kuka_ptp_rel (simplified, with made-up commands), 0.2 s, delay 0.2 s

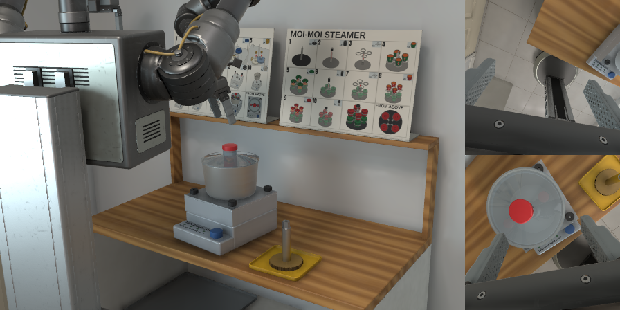R joints 128 10 -121 125 -67 10 59, 464 -160 375, 24 -20 -95, -67 -74 -1, 90. L joints 143 16 -139 71 -85 55 125, 558 297 590, 0 0 -100, 0 -100 0, 110. Torso joints 925. Camera -965 -807 703, 88 39 -27, 39 -92 -3

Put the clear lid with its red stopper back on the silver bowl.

R: PTP_REL {A1 0.15, A2 0.49, A3 -0.01, A4 0.45, A5 0.01, A6 -0.11, A7 -0.03}
L: PTP_REL {A1 0.12, A2 -0.22, A3 0.26, A4 0.16, A5 -0.11, A6 0.00, A7 0.34}
